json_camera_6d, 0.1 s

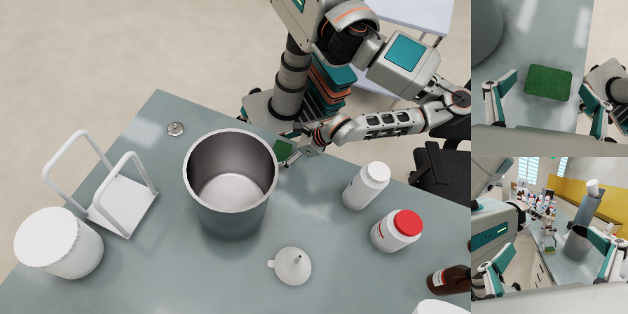R -65 -654 967, 60 76 -25, -67 30 -67, 144. L 170 -23 1123, -54 22 82, 38 -80 46, 128. Camera 999, 1 -50 -86
{"right": {"position": [-0.065, -0.654, 0.967], "rotation": [0.436, -0.573, -0.694, -0.674, 0.303, -0.674], "gripper": 0.144}, "left": {"position": [0.170, -0.023, 1.123], "rotation": [-0.752, -0.562, -0.344, 0.384, -0.798, 0.464], "gripper": 0.128}}

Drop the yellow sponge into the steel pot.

{"right": {"position": [-0.064, -0.654, 0.967], "rotation": [0.436, -0.574, -0.694, -0.674, 0.303, -0.674], "gripper": 0.144}, "left": {"position": [0.166, -0.018, 1.135], "rotation": [-0.752, -0.562, -0.343, 0.383, -0.797, 0.466], "gripper": 0.128}}
